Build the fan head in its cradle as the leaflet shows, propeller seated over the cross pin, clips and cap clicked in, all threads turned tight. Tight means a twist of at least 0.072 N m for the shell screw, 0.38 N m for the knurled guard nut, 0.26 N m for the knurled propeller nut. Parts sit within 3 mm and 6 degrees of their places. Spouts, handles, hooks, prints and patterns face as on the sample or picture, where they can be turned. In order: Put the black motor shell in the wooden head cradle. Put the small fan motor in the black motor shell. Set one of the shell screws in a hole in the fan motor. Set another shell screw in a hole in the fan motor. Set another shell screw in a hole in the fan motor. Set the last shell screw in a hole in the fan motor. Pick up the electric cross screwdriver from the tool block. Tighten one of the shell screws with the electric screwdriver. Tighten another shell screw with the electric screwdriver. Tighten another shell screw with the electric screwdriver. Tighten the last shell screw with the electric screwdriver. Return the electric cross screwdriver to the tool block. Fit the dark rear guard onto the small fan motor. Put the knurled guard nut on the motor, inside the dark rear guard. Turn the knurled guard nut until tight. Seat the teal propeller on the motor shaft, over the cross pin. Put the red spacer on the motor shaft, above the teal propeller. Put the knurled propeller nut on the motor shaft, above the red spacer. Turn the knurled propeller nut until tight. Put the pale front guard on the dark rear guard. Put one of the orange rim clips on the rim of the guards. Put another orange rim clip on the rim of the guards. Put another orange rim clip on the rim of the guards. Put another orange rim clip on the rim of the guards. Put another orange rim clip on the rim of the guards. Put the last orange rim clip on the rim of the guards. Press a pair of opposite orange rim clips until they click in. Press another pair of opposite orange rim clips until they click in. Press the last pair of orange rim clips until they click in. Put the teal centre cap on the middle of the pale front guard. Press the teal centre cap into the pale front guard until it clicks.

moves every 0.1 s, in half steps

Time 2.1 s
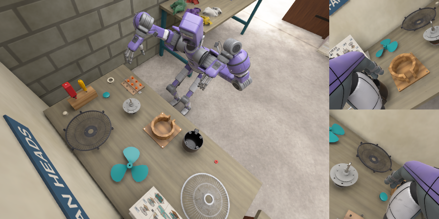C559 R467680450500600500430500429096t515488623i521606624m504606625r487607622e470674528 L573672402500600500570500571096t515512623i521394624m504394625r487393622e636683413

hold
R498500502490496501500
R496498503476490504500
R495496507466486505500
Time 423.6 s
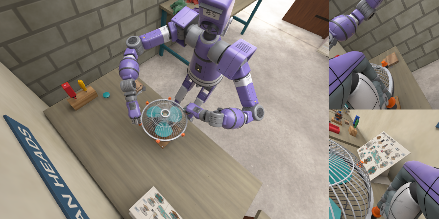C559 R478710349515595472518469407000t521544580i517547624m506543574r490540567e465664457 L552709370483595527574530440000t521456581i517453624m506456575r490460566e643690360

R501538504 L498528498
R501540504 L498530498i499497501
R501544504 L498532498
L498534498i499496501
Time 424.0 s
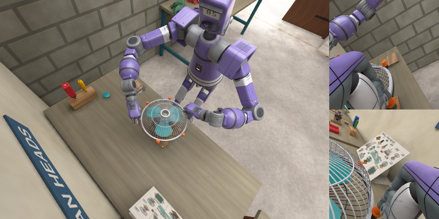C559 R478710349515594471517468407000t521544580i517547624m506543574r490540567e465665457 L552709370483595527574530440000t521456581i517453624m506456575r490460566e643690360

R495504497500500500500 L495502495500500500500i499497501
Ri500501500 Li499496501
hold
hold
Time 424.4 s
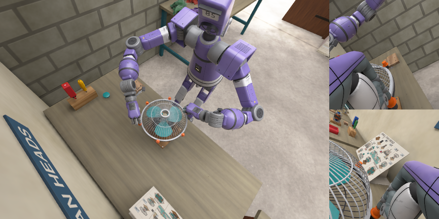C559 R477710348516594471517468407000t521544580i518545624m506543574r490540567e465665458 L552709369483595527574531440000t521456581i517453624m506456575r490460566e643691360

R500506500i500502501
R500506500502500500500 Li499495502
R498508500i499503501
Ri499504501 L500506500
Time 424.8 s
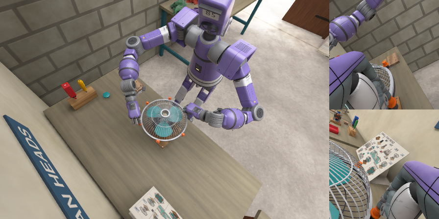C559 R477710348515594471517469407000t521544580i518546624m506543574r490540567e465665457 L552709369483595527574531440000t521456581i517452625m506456575r490460566e643691360

R500510500i499504501 L500508500i499497501
R500512500i499504501 L500510498
R498514500 L498510498
L498512498
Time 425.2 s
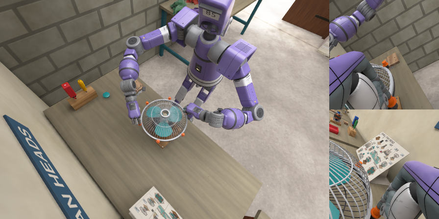C559 R478710348515594471517468407000t521544580i518546624m506543574r490540567e465665457 L552709369482595527574531440000t521456581i517451625m506456575r490460566e643691360

R498514500i499505502
hold
Ri499506502
Ri499505501
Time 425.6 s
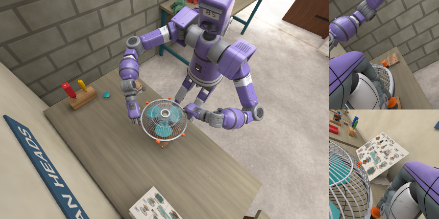C559 R478710348516594471517468407000t521544580i517547624m506543574r490540567e465665457 L552709369482595527574531440000t521456581i517451625m506456575r490460566e643691361

Ri499504501
Ri499503501
Ri499504501 L498512498500500498500i499498500
R498516500i499503501 L498514498i500499500
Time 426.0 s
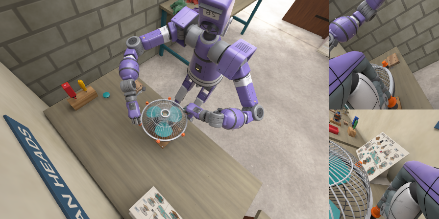C559 R478710348516594471517468407000t521544580i517548624m506543574r490540567e465665457 L552709369482595527574531440000t521456581i517451625m506456575r490460566e643691360

R498520500i499503501 L498516498
R498520500i499503501 Li499500500
R498522500i499502501 L500518498
R498524500 Li500501500
Ri499503501 L500520498
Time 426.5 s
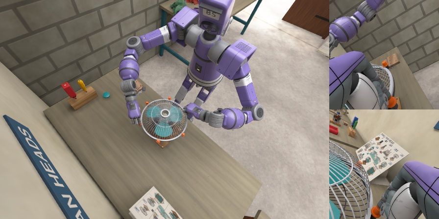C559 R478710348516594470517468407000t521544580i517547624m506543574r490540567e465665457 L552709369482595527574531440000t521456581i517451625m506456575r490460566e643691361

hold
Ri499504501
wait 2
R498528500i499505502 L498520498
R498530500 L498522498
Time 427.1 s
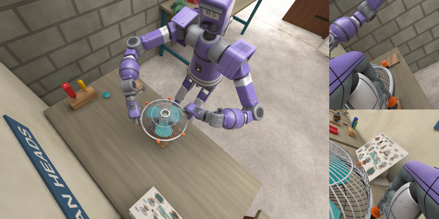C559 R478710348516594470517467407000t521544580i517548624m506543574r490540567e465665457 L552709370482594527574532440000t521456581i517451625m506456575r490460566e643691361

R498532500
R498534500 L499524496i500502499
Ri499506502
R498536502
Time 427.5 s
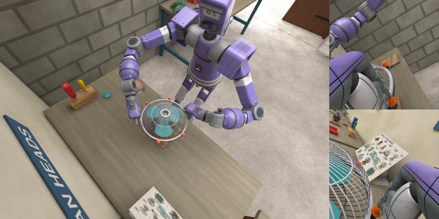C559 R478710348516594469517467407000t521544580i517549625m506543574r490540567e465666457 L552709370481594527573532440000t521456581i517450625m506456575r490460566e643691361

hold
R498536500i499504501 Li501505498
Ri499502501
hold
Ri499502501
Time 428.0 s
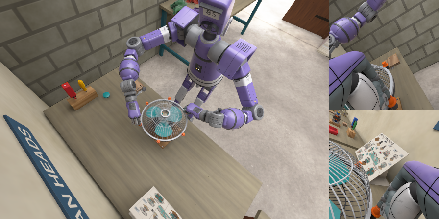C559 R478710348516594469517467407000t521544580i517548625m506543574r490540567e465666457 L552709370481594527573532440000t521456581i517450625m506456575r490460566e643691361

R498538500i499503501 L499528496
hold
R498540502 L499530496i501505498
R498542502i499504501 L499532496i501506498
hold
R498544500 L499534496
Li501508497
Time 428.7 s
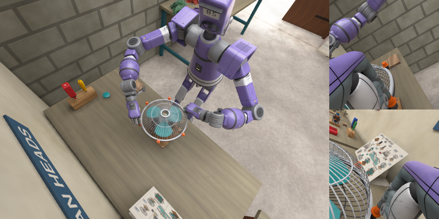C559 R478710348516594469517466407000t521544580i517547624m506543574r490540567e466666457 L552709370481594527573532440000t521456581i517451625m506456575r490460566e643691361

Li501506498
Li501506497
Ri499506502 Li501506497
R498542502 L499530496
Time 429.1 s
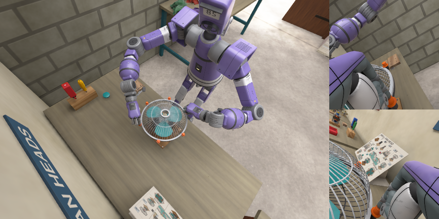C559 R478710348516594469517466407000t521544580i517547624m506543574r490540567e466666457 L552709370481594528573533440000t521456581i517451625m506456575r490460566e643691361

R498530502 L499522494i501508497
R498518502 L501510492i501509497
R497514505 L502508490
R497510507i499503501 L502502488i502513495
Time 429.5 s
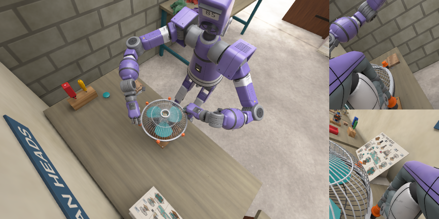C559 R477710348516594470517468407000t521544580i517550625m506543574r490540567e465666458 L552709369482594527574531440000t521456581i517452625m506456575r490460566e643691360

R498504510i499502501 L503478491i502511495
R500492512e496486511 L503450495
R501468510i500501500e493472509 L502438500i500501500
R501444504i500498499 L500446502i498492504
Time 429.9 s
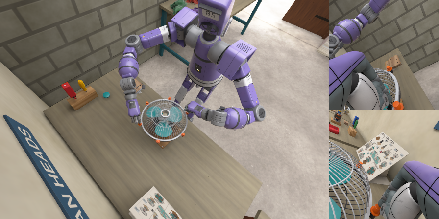C559 R477707350515594471517469407000t521544580i517552626m506543574r490540567e464663460 L552701368483595527574530440000t521456581i519461621m506456575r490460566e642687357

R500444502i500497499 L500468500i498491504
R500456500i501496499
R500476500i501496499
hold
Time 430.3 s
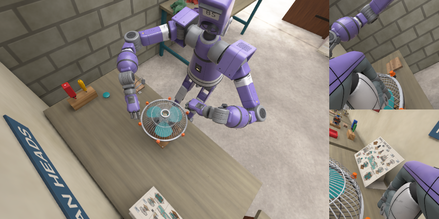C559 R477697350515595471517469407000t521544580i517548625m506543574r490540567e463658460 L552696368483595527574530440000t521456581i517452624m506456575r490460566e642686356

Ri499500500
Ri500501500
hold
hold
R502506500 L500504500
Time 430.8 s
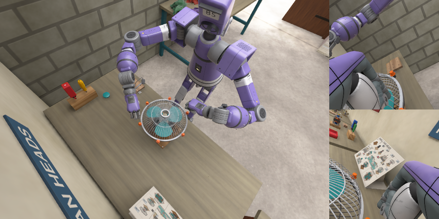C559 R477697350515595471517469407000t521544580i518548624m506543574r490540567e463658460 L552696368483595527574530440000t521456581i517452624m506456575r490460566e642686356

R502508500 L500506500
hold
hold
hold
Rt500500501i499502501
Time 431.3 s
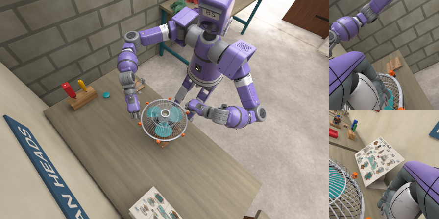C559 R477697350515595471517469407000t521544580i518548624m506543574r490540567e463658460 L552697368483595527574530440000t521456581i517452624m506456575r490460566e642686356

Rt500499513i499513504m500500508
Rt497486535i501533504m499508528
Rt495459542i502546501m499535546
Rt495447529i506543497m500557541
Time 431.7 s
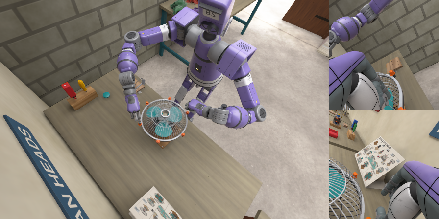C559 R477698350515595471517469407039t517520622i518588628m505562614r490540567e463658460 L552697368483595527574530440000t521456581i517452624m506456575r490460566e642686356

Rt497460510i505527496m501552522
Rt499480499i504512497m501529504
Rt500492498m501512499
Rt500496499
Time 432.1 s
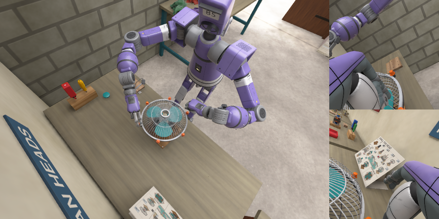C559 R477698350516595471517469407096t515489623i523606624m506604625r490540567e463658460 L552697368483595527574530440000t521456581i517452624m506456575r490460566e642686356

Ri501500500
R491506509500502500500t500506501i501496501m500494500 L501494494500498502500
R472516526502508502500t500511501i500490501m500488500 L507474477503490504500
R450530546507516503500t500513501i500486501m500488500 L514456456503484508500
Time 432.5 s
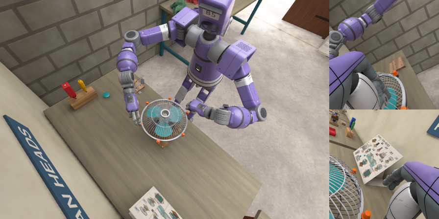C559 R475699352515595471515469406091t515494624i524601625m506599625r490540567e462658462 L553695366481594527575532442000t521456581i517452624m506456575r490460566e643685356

R436542560509522503500t500511500i500488500m500489500e488496556 L519448437504478512500
R429548567509524503500t500509501i500497501m500496500r500501499e490498558 L521450422502476514500
R429548565509522503500t500501500i500500499m500499500e494500555 L522454418502476512500
R427550567509522503500t500506500i500498500m500498500 L524452414502474512500
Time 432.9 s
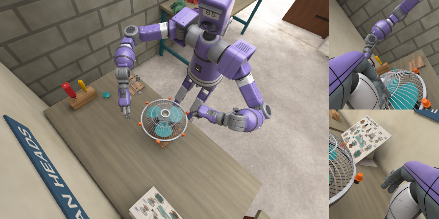C559 R459709367508597476499476403071t515505625i524591626m506591625r490541566e461658474 L557683349467591524581540457000t521456581i517452624m506456575r490460566e647682357

R429552567509522503500t501521498i499489500m500489499r500500498 L524458414502474512500
R427550569510524502500t499500500i500498500m500498500r500500501 L525458411500474514500
R429548567510524502500m500501500 L524462414500476514500
R431546567510524502500t499488500 L522468420500476512500
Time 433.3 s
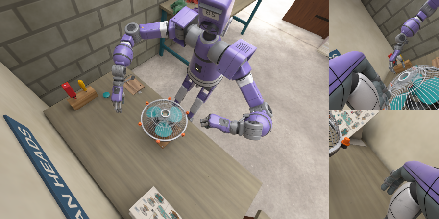C559 R446718379503598481486481403062t515510625i523587626m506587625r490541566e461660483 L561675333456588519583548470000t521456581i517452624m506456575r490460566e648680357

R430548571510524502500e504500538 L518484433498480510500
R432546573508524501500e503498534 L511498454497486507500
R432546575508524501500 L505502477498492502500
R432544573510522501500
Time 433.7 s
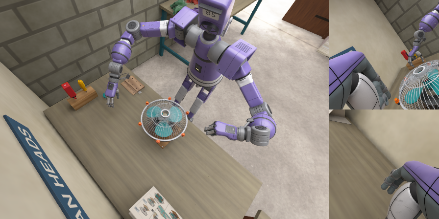C559 R430728396499599487467488406068t515505624i524589625m506588625r490541566e462660491 L563673323450585513583552479000t521456581i517452624m506456575r490460566e648681357

R432544575510522501500
R435542576510524499500 L500502500
R435544578510524499500
R435544578510524499500
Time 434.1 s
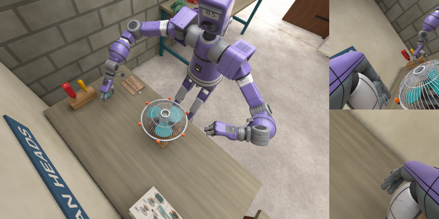C559 R417737413499600495452495412068t515505624i524589625m506588625r490541566e463662495 L563673323450586513583552479000t521456581i517452624m506456575r490460566e648681357

R435546576508524499500e503506506
R442546569508522499500
R450544558508518499500
R467538539506514499500
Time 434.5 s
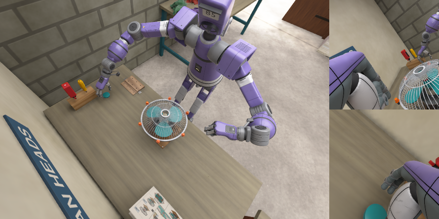C559 R406746426500600500440500420068t515505624i524589625m506588625r490541566e463664495 L563673323450586513583552479000t521456581i517452624m506456575r490460566e648681357

R483518519
hold
hold
hold
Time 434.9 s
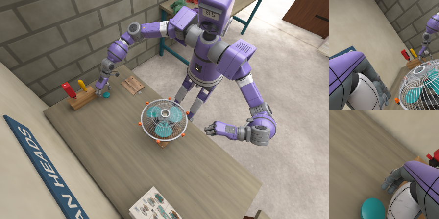C559 R405748427500600501438500421068t515505624i524589625m506588625r490541566e464665495 L563673323450586513583552479000t521456581i517452624m506456575r490460566e648681357

hold
hold
R500498498 L500498500
hold
R500498500 L500498500
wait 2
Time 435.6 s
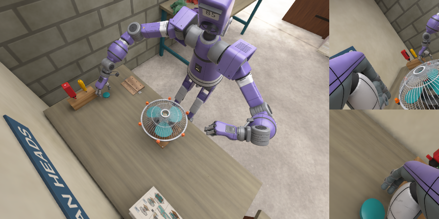C559 R405748427500600501439500421068t515505624i524589625m506588625r490541566e464665495 L563673323450586513583552479000t521456581i517452624m506456575r490460566e648680356

R500520498
R500540498
R502546498500502498500
R500534500
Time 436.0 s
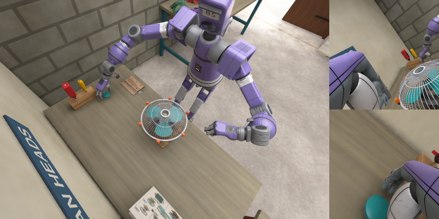C559 R405753427500600501438501421068t515505624i524589625m506588625r490541566e464669492 L563673323450586513583552479000t521456581i517452624m506456575r490460566e648680356

R500518500498500500500
hold
hold
Rt500504500i500497500m500497500
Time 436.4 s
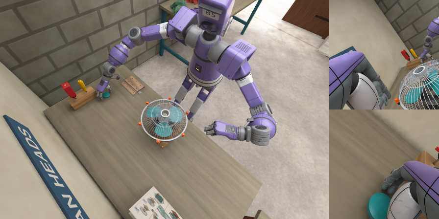C559 R405756427500600500438500421068t515505624i524589625m506588625r490541566e465670491 L563673323450586513583552479000t521456581i517452624m506456575r490460566e648680356

Rt500506500i500495500m500495500
Ri500495500m500495500
Rt500505500i500495500m500495500
Rt500504500i500495500m500495500
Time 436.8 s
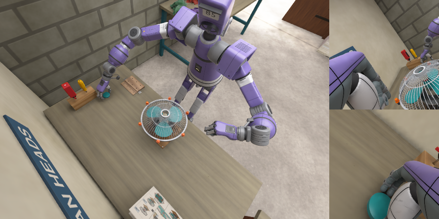C559 R405756427500600500438500421057t515511624i524583625m506583625r490541566e465670491 L563673323450586513583552479000t521456581i517452624m506456575r490460566e648680356

Rt500504500i500495500m500495500
Rt500504500i500495500m500495500
Rt500504500i500495500m500495500
Rt500499500i500495500m500500501
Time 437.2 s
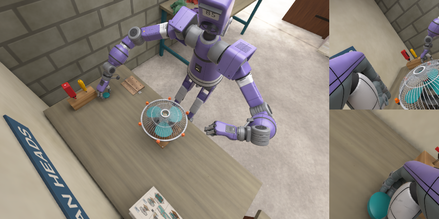C559 R405756427500600500438500421048t515514624i524577625m506577625r490541566e465670491 L563673323450586513583552479000t521456581i517452624m506456575r490460566e648680356

Rt500501500i500499500m500499500
Rt501507499i500499499m500498499r500500498
Rt501512499i500497500m500495499r500500497
R500498500t501513499i499496500m500495499
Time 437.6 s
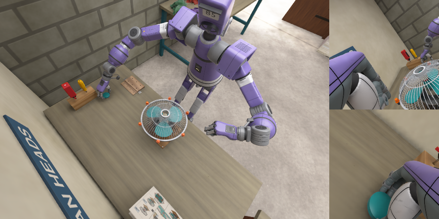C559 R405756427500600500438500421047t515516624i524577625m506577625r490541564e465670491 L563673323450586513583552479000t521456581i517452624m506456575r490460566e648680356

R500486500i499494500m500494499r500500497
R500474500i499492499m500492498r500500497
R500470500t500511498
R500472500t500512498i500493499m500493498r500500497
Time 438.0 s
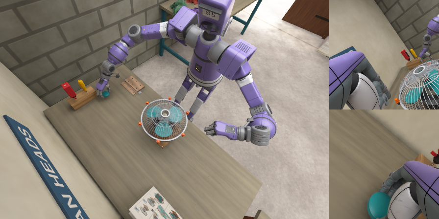C559 R405751427500600500438500421046t515515624i524576626m506576625r490541561e464668493 L563673323450586513583552479000t521456581i517452624m506456575r490460566e648680356

R500484500
R500494500i499494499m500494499r500501497
hold
hold
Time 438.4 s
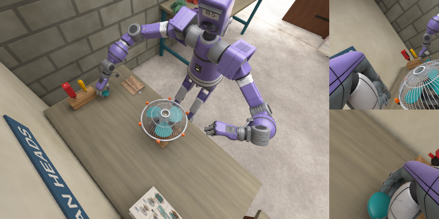C559 R405750427500600500438500421046t515515624i524576625m506576625r490542558e464667494 L563673323450586513583552479000t521456581i517452624m506456575r490460566e648680356

R522478485500492500500t501513498r500501498
R546456469500482500500e495468519
R566436454500474500500
R573434449500470498500
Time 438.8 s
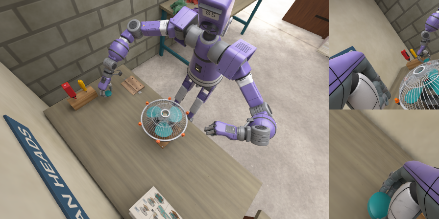C559 R414740420500600500449500414046t515515624i524576625m506576625r490543556e463662497 L563673323450586513583552479000t521456581i517452624m506456575r490460566e648680356

R579432444500468498500
R577434446500468498500
R581432443500468500500
R579434444500470500500
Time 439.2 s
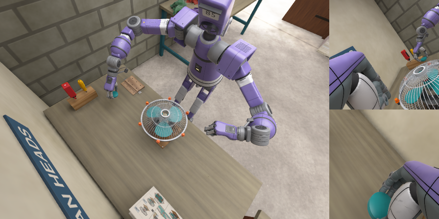C559 R430727409500600500470500405046t515515624i524576625m506576625r490543556e463657499 L563673323450586513583552479000t521456581i517452624m506456575r490460566e648680356

R581436443500470498500e493478483
R579436444500468498500
R581436443500468498500
R581438445500468498500
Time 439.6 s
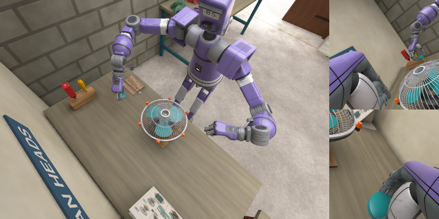C559 R446714398500600500491500400046t515515624i524576625m506576625r490543556e461654494 L563673323450586513583552479000t521456581i517452624m506456575r490460566e648680357

R581440445500470498500
R584440443500468500500e491482453
R588444442500468500500e492480447
R587446445500470498500e493482442
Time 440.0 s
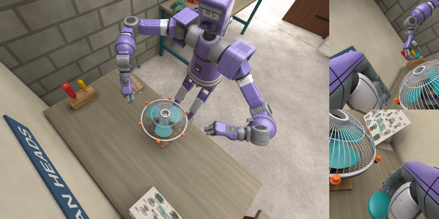C559 R464702386500600500513500401046t515515624i524576625m506576625r490543556e460650485 L563673323450586513583552479000t521456581i517452624m506456575r490460566e648680357

R589450444500470498500e497484438
R591456444500468498500e500486431
R597458443500468500500
R597468445500470500500
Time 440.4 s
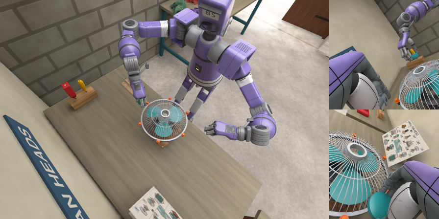C559 R483693375501600500535500406046t515515624i524576625m506576625r490543556e459647472 L563673323450586513583552479000t521456581i517452624m506456575r490460566e648680356

R601474446500470498500t502512499r500501500
R602482448500470498500
R603488448500468500500e524492414
R602494448500470500500e530494415
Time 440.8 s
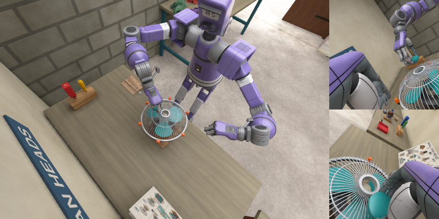C559 R503689364501600501554500416046t515515625i524576625m506576625r490543556e463646455 L563673323450586513583552479000t521456581i517452624m506456575r490460566e648680356

R585506457500474498500e530504429
R564518468500480498500e525512448
R534518483498488500500
hold
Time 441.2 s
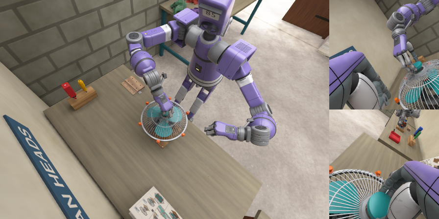C559 R515692359501600501564500423046t516515625i524576625m506576625r490543556e468647443 L563673322450586513583552479000t521456581i517452624m506456575r490460566e648680356

hold
R500500500500500498500
R500500500
L500500500
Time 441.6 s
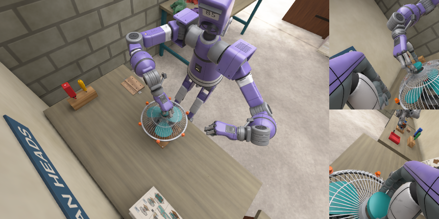C559 R515692359502600500564499423046t516515625i524576625m506576625r490543556e468648443 L563673323450586513583552479000t521456581i517452624m506456575r490460566e648680356

hold
hold
R500506502t500513498
R503512504
R503516504
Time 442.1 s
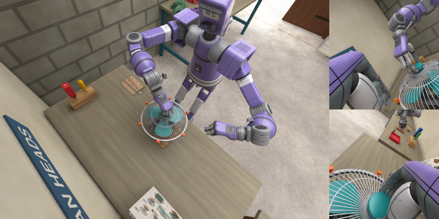C559 R515693359502600500564499423046t515515624i524576625m506576625r490543556e468648444 L563673323450586513583552479000t521456581i517452624m506456575r490460566e648680356

R500514500
R500512500
R500510500
R500506500
